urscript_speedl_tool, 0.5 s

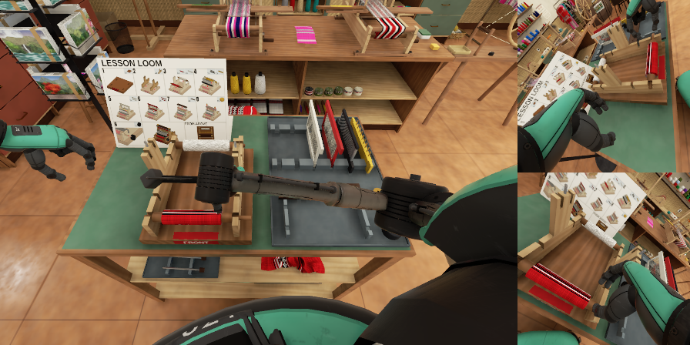R -89 467 288, -5 100 -7, -2 7 100, 39, tips 15 19 124, 24 73 126, 6 74 125, -10 40 66, -22 39 60. L -425 420 336, 0 100 0, -78 0 -63, 44, tips 15 -17 124, 24 -76 125, 6 -77 125, -10 -40 66, -21 -39 60. Base. Head -20 51. Camera 1427, 1 79 62, 100 -1 0

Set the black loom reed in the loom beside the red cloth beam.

speedl(in_tool([-0.216, 0.055, -0.036, 0.09, 0.09, 0.16]), a=5) # right
rq_move(184) # right
set_thumb([0.000, 0.006, 0.000]) # right
set_index([0.000, -0.002, 0.000]) # right
set_middle([0.000, -0.002, 0.000]) # right
set_ring([0.000, 0.000, 0.002]) # right
set_little([0.002, 0.000, 0.000]) # right
speedl(in_tool([0.000, 0.000, 0.000, 0.00, 0.00, 0.00]), a=5) # left
rq_move(136) # left
set_thumb([0.000, 0.000, 0.000]) # left
set_index([0.000, 0.000, 0.000]) # left
set_middle([0.000, 0.000, 0.000]) # left
set_ring([0.000, 0.000, 0.000]) # left
set_little([0.000, 0.000, 0.000]) # left
set_base([0.000, 0.000, 0.000])
set_head([0.00, 0.00])
